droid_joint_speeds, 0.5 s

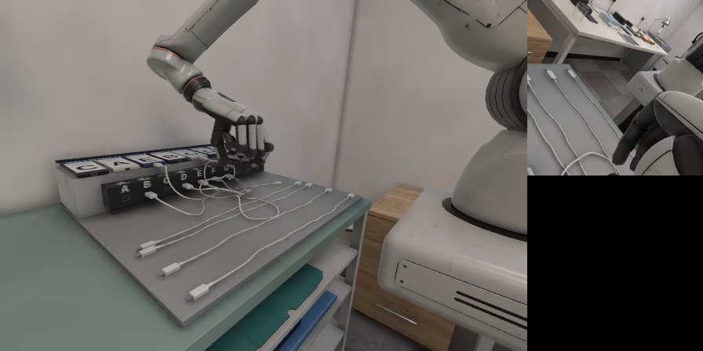R joints -14 42 81 -53 128 123, 530 68 104, -14 -5 -99, -88 -44 15, 3, tips 25 49 155, 25 85 157, 9 62 105, -14 57 94, -30 55 84. Torso joints 507. Base. Camera 123 486 254, 62 -74 -27, -76 -65 5

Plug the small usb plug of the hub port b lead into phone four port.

[0.41, 0.18, -0.24, 0.14, 0.10, 0.20, 0.97, 0.000, 0.000, 0.000, 0.000, 0.000, 0.000, 0.000, 0.000, 0.000, 0.000, 0.000, 0.000, 0.000, 0.000, 0.000, 0.000, 0.000, 0.000, 0.000]
